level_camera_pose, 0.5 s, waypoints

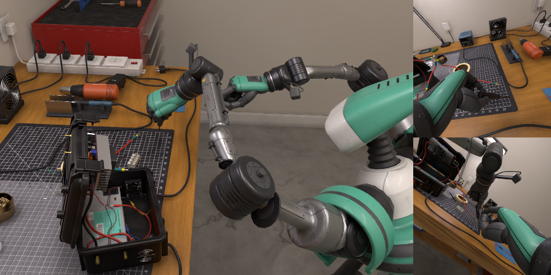R 76 569 965, -50 86 -4, -86 -50 -7, 0, tips 33 78 94, 29 110 121, 5 40 64, -10 37 59, -22 37 55. L -105 575 939, -7 91 40, 98 -1 20, 3, tips 17 -36 124, 16 -62 125, 7 -45 63, -10 -43 56, -22 -42 51. Camera 685, 2 56 83, 100 -3 0
R519642491450586496414450493000t500500500i500500500m500500500r500500500l500500500 L474644485493591540598499520003t500500500i500500500m500500500r500500500l500500500

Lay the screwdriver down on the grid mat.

Rt499500500 L476657475498599515598499521000t500484494i502516494m500501501l501500501
